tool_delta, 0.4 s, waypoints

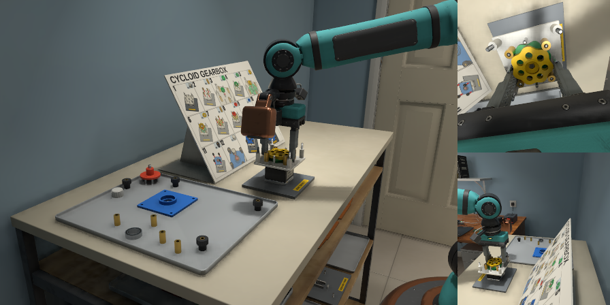R 120 309 914, 0 100 0, 86 0 -51, 61. Base. Camera 399, 0 32 95, 100 0 0

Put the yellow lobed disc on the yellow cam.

R500500504500500500515 B500500500
